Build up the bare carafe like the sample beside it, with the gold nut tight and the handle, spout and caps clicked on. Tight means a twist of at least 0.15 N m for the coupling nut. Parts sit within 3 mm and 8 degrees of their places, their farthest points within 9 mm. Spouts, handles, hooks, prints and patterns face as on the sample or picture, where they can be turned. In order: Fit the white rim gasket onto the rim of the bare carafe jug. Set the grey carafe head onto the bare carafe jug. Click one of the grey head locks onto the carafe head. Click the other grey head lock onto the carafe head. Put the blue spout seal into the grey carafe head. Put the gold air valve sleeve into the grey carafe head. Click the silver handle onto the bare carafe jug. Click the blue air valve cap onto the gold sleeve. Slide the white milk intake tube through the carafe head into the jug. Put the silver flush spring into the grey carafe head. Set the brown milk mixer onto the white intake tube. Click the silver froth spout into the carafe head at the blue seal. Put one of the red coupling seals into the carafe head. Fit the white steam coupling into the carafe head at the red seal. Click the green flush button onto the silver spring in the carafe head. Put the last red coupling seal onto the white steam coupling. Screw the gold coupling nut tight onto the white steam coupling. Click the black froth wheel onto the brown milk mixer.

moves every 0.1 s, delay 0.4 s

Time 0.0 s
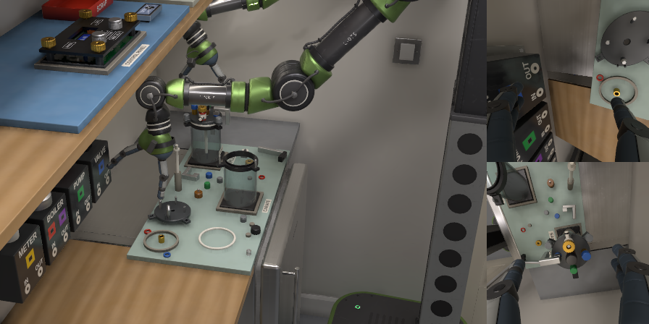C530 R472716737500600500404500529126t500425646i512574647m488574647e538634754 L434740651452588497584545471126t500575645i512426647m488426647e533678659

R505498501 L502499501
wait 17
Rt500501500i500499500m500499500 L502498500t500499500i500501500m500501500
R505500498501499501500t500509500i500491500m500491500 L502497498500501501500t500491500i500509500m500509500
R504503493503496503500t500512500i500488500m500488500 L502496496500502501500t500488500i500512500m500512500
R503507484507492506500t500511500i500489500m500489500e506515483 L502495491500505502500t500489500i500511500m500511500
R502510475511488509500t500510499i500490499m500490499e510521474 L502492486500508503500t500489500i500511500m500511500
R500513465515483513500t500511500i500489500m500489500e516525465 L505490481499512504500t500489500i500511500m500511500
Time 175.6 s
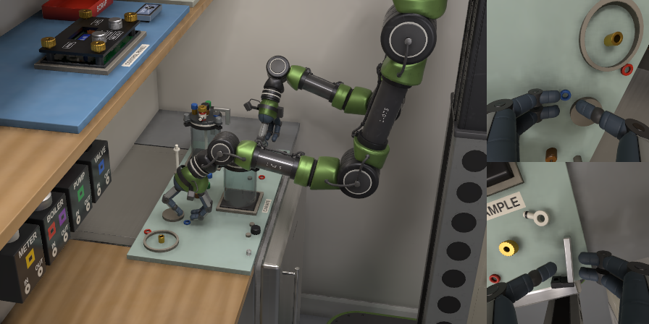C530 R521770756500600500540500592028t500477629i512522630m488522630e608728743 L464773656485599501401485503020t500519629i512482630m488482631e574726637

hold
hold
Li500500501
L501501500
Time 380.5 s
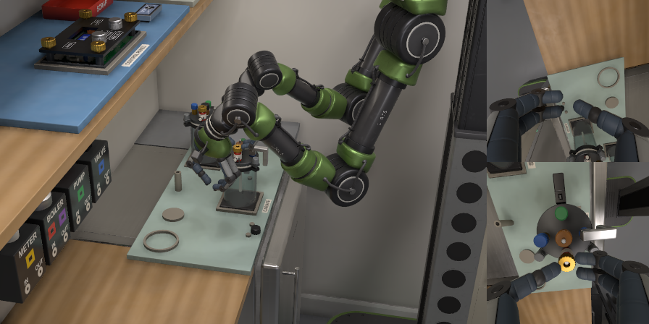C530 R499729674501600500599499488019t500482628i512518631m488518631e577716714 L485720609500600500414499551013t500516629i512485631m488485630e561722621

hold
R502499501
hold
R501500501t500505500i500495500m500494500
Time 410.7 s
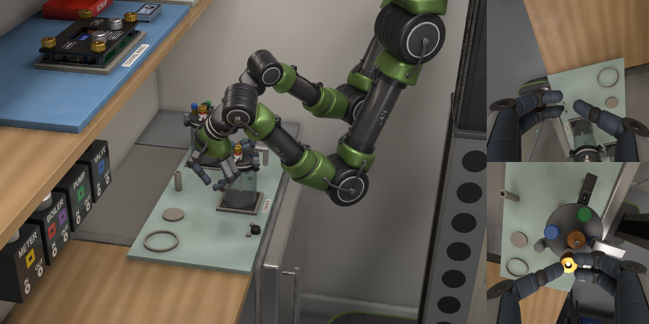C530 R498731674500600499599500514012t500486627i512515630m488515631e579718717 L485721609500600500414499551013t500516629i512485631m488485630e561722621

R501499501500498500500
hold
hold
hold
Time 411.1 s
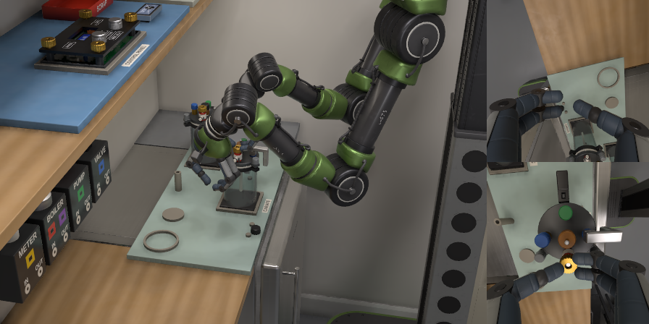C530 R498730674500600499597500477011t500487626i512514630m488516631e577716714 L485721609500600500414499551013t500516629i512485631m488485630e561722621

hold
R502499500500504500500
R502499500500507500500t500519487i500481487m500479485
R501499500500510500500
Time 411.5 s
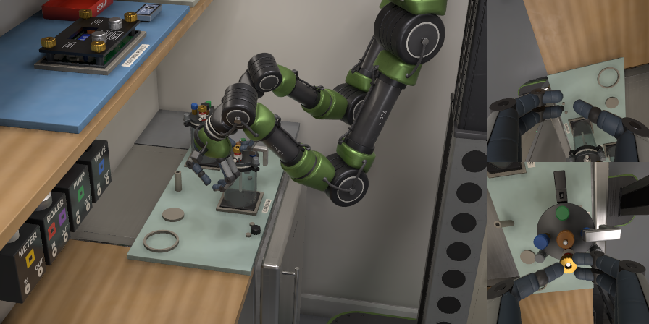C530 R498730674500600500598500478011t500487626i512514630m488516631e577716714 L485721609500600500414499551013t500516629i512485631m488485630e561722621

R501499500500510500500
hold
hold
hold
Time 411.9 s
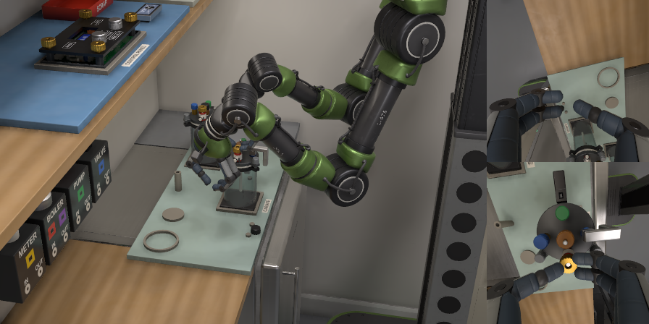C530 R498730674500600499597500476011t500486626i512514630m488515631e577716714 L485721609500600500414499551013t500516629i512485631m488485630e561722621

R501499501500502500500
Rt500519488
hold
hold
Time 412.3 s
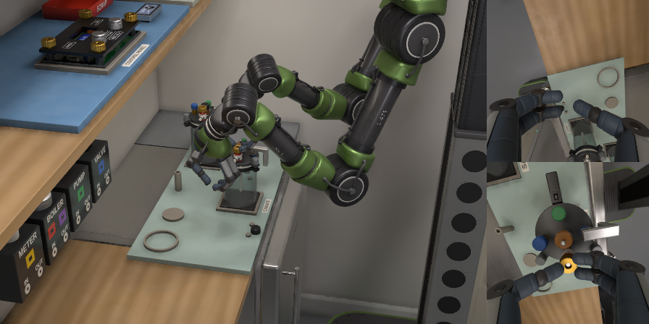C530 R498730674500600500595500468011t500486626i512514630m488515631e577716713 L485721609500600500414499551013t500516629i512485631m488485630e561722621

Rt500510495i500490494m500488493
Rt500500499i500499500m500499500
Rt500498500i500502500m500502500
Rt500497500i500503500m500503500
Rt500496500i500505500m500505500
Rt500492501i500508500m500508500
Rt500493502m500506500
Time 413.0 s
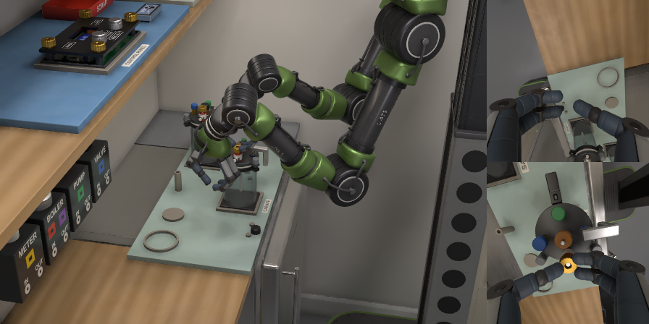C530 R498730674500600500595500467012t500486627i512514630m488515631e577716713 L485721609500600500414499551013t500516629i512485631m488485630e561722621

R502499501t500494502
Rt500497502
Rt500498501
hold
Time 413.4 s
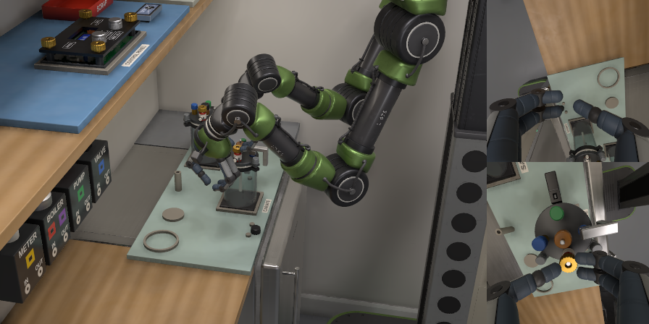C530 R498730674500600500594500467018t500483627i512518630m488519631e577715713 L485721609500600500414499551013t500516629i512485631m488485630e561722621

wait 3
Rm500500499
hold
R501496501
R501490501
R501487496
R501489489499500499500
R503498477499501498500
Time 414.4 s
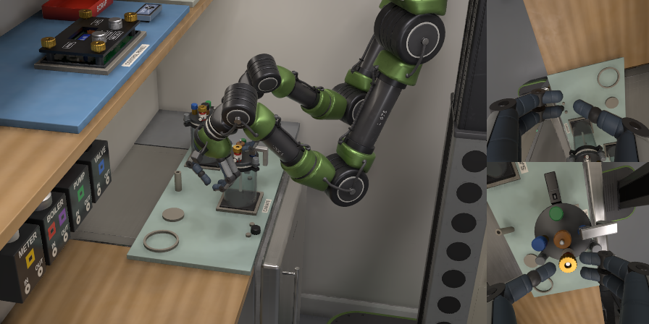C530 R498730674500600500594500467031t500476629i512523631m488524630e577715713 L485721609500600500414499551013t500516629i512485631m488485630e561722621

R507509464498502497500
R514523455498503497500
R522535453498503497500
R527544457499503497500
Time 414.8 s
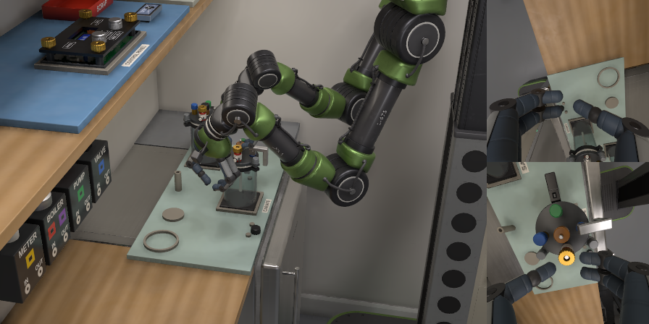C530 R498727672501600499594499466031t500476629i512523631m488524630e575714711 L485721609500600500414499551013t500516629i512485631m488485630e561722621

R529551464499503497500
R527556471499503497500
R523561478498503496500
R515560485498503495500
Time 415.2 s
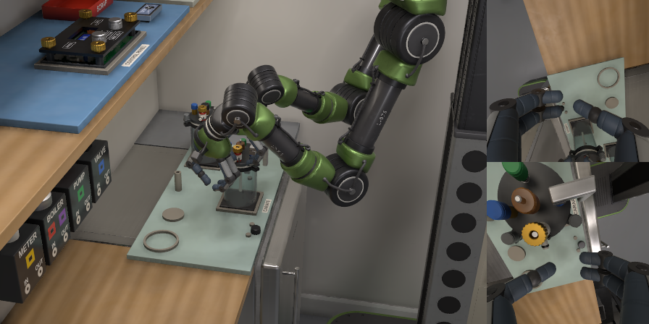C530 R502735658504600498593495464031t500476629i512523631m488524630e576712706 L485721609500600500414499551013t500516629i512485631m488485630e561722621

R506555490497502495500
R500544495497501496500
R498532498
R499521500
